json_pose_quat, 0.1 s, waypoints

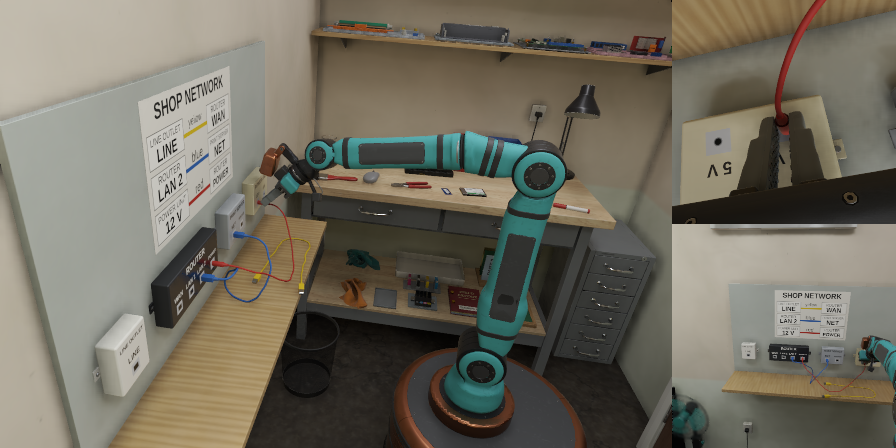R 745 -86 145, 71 1 -70, -2 100 0, 10. Camera 411 1151 713, 9 -89 -44, -99 -13 7
{"arm": {"position": [0.745, -0.086, 0.145], "rotation": [0.385, -0.009, 0.923, 0.002], "gripper": 0.010}}

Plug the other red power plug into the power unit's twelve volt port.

{"arm": {"position": [0.747, -0.085, 0.143], "rotation": [0.390, -0.007, 0.921, 0.003], "gripper": 0.000}}
